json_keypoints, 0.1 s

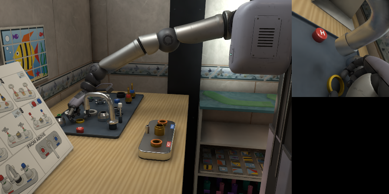R 654 12 7, 0 0 -100, 61 79 0, 17, tips 14 18 91, 14 60 91, 5 37 58, -8 34 52. Base. Camera 238 909 396, 17 -94 -29, -98 -18 1
{"arm": {"points": [654.1, 12.0, 127.0, 642.9, -3.1, 7.0, 665.5, 26.3, 7.0], "thumb": [14.0, 18.4, 90.6], "index": [14.0, 59.6, 91.4], "middle": [5.3, 36.5, 57.6], "ring": [-8.2, 33.6, 51.7]}, "base": [0.0, 0.0, 0.000]}

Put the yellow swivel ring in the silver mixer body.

{"arm": {"points": [654.0, 11.8, 134.1, 647.4, 2.7, 14.1, 660.9, 20.2, 14.0], "thumb": [14.7, 25.4, 88.6], "index": [15.2, 52.7, 89.1], "middle": [5.3, 36.6, 54.6], "ring": [-8.2, 33.6, 49.7]}, "base": [0.2, 0.0, 0.000]}
